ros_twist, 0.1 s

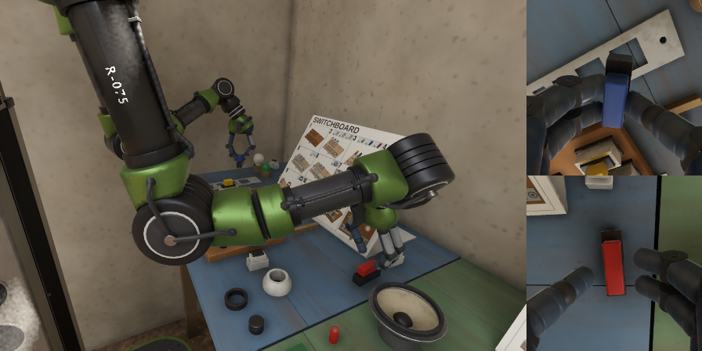R 507 -331 887, 24 0 -97, 1 -100 0, 29, tips 0 -23 145, 12 22 146, -12 23 147. L 505 258 927, -2 2 -100, 79 -61 -3, 9, tips 0 14 144, 12 -13 146, -12 -13 146. Base. Camera 73 -599 1226, 49 79 -36, 85 -52 3

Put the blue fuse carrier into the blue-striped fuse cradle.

right_twist: {linear: {x: 0.000, y: 0.000, z: 0.000}, angular: {x: 0.00, y: 0.00, z: 0.00}}
right_gripper: {position: 0.029}
right_thumb: {thumb_x: 0.000, thumb_y: 0.000, thumb_z: 0.000}
right_index: {index_x: 0.000, index_y: 0.000, index_z: 0.000}
right_middle: {middle_x: 0.000, middle_y: 0.000, middle_z: 0.000}
left_twist: {linear: {x: -0.070, y: -0.109, z: 0.021}, angular: {x: 0.02, y: 0.03, z: -0.71}}
left_gripper: {position: 0.000}
left_thumb: {thumb_x: 0.000, thumb_y: 0.000, thumb_z: 0.000}
left_index: {index_x: 0.000, index_y: 0.000, index_z: 0.000}
left_middle: {middle_x: 0.000, middle_y: 0.000, middle_z: 0.000}
cmd_vel: {linear: {x: 0.000, y: 0.000}, angular: {z: 0.00}}
